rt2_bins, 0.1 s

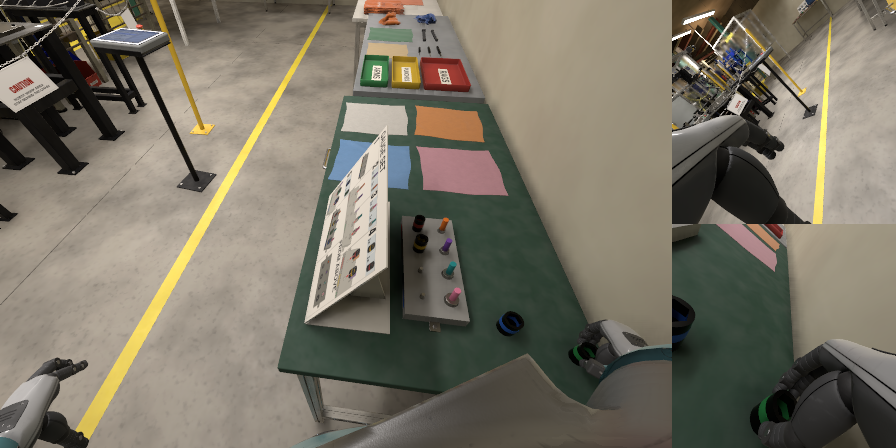R 107 -568 883, 4 -5 -100, 65 -76 6, 29, tips 16 24 124, 22 68 125, 4 69 125. L 332 332 952, 20 2 -98, -97 -10 -20, 96, tips 15 12 123, 21 -106 124, 4 -106 125. Base. Head -20 49. Camera 105 -27 1492, 62 -23 -75, -35 -94 0

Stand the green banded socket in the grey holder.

0 128 128 131 128 128 128 216 128 128 128 128 127 128 128 128 128 128 128 128 128 128 128 0 128 128 128 128 128 128 128 128 128 128 128 128 128 128
